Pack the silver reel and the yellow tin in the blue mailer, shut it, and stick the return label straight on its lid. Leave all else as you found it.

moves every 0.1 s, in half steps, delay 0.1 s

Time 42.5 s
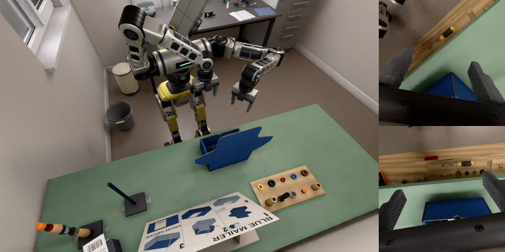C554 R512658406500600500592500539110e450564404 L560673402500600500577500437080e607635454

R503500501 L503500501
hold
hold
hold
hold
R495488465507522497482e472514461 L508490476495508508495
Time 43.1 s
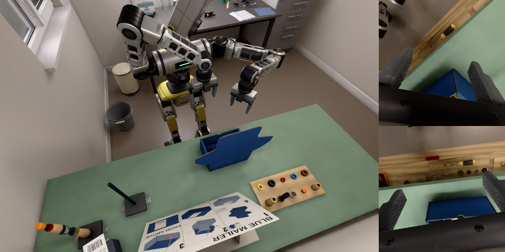C554 R511658405500600500593500537110e450564404 L559673401500600500576500435080e607635452

R491478431512546493465e447530428 L516478451490516514490
R485478416516554492500e443532434 L518476440489518517500
R487478420516554492482e448532447 L517476442489518517494
R489478421515552494500e453532456 L520474445487518518500
R490482418515552494483e456536457 L519474444487518518495
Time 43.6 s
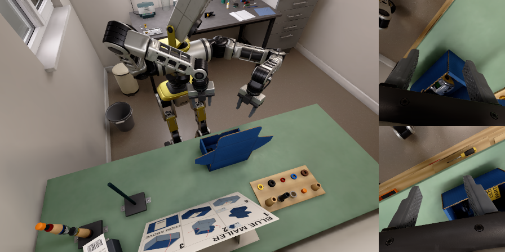C554 R508653389508599510600492500057e438571391 L562668389487599494567504426064e607635451

R490486416514554492500e458540456 L517474444489518517500
R490488416514554492500e460540462 L517474444489518515495
R490490416514552492500e465544464 L517474444487518518500
R490492416514552492500e472540470 L519476444487518518495
R491496414514552492500e477540472 L517474444487518518500
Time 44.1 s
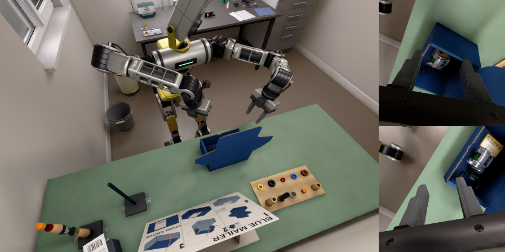C554 R505649366522596517586490450040e426582379 L567661374469594487552505415054e604635446

R489498414516552492497e483536477 L518474446487518516494
R491500414516554492497e485536478 L518474446489518515500
R491502414514554492500e490536478 L518474446489518517495
R488506412514552492500 L517472444487518518500
R490506418512548493500 L517476449489516515500
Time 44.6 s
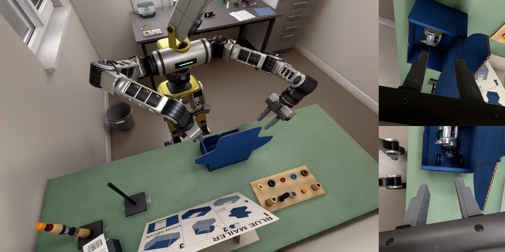C554 R502648342537591516549495413037e422593372 L572653359451586484535503406038e598633435

R494504449507530497500 L512484470493508509500
R498502484502510499500
hold
hold
R517512483 L502514478
